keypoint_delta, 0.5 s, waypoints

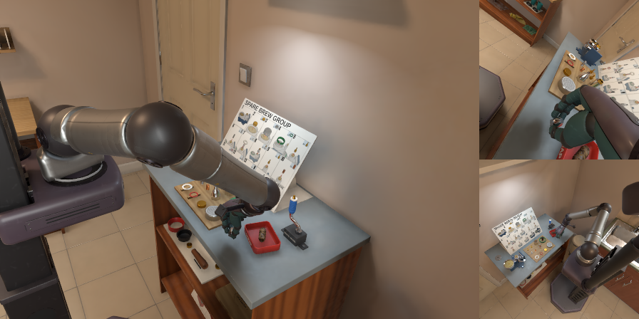R 12 656 725, -1 100 1, -50 -1 87, 13, tips 15 32 124, 23 59 125, 6 61 126, -10 41 59, -21 41 54. Base. Camera 713, 3 49 87, 100 -6 0

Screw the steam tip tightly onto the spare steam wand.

R612406541505499508505501474t500507498i500497499m500496499r500501499l500500500 B500500500
